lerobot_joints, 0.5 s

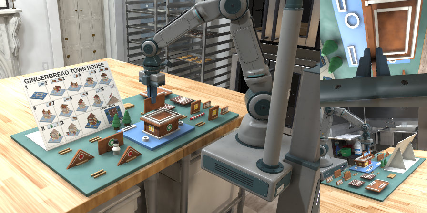R joints -37 15 -9 111 3 55 115, 442 214 1068, 0 0 -100, -100 -2 0, 8. Torso joints 555. Base. Camera -483 1089 1547, 66 -66 -37, -71 -71 0
{"j1.pos": -37.3, "j2.pos": 14.6, "j3.pos": -9.4, "j4.pos": 111.1, "j5.pos": 3.0, "j6.pos": 54.8, "j7.pos": 115.4, "grip.pos": 7, "t1.pos": 554.7, "forward.pos": 0.0, "left.pos": 0.0, "turn_left.pos": 0.0}

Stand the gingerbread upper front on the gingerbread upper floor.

{"j1.pos": -37.3, "j2.pos": 15.1, "j3.pos": -9.4, "j4.pos": 111.7, "j5.pos": 3.2, "j6.pos": 53.5, "j7.pos": 115.4, "grip.pos": 8, "t1.pos": 554.7, "forward.pos": 0.1, "left.pos": 0.0, "turn_left.pos": 0.0}
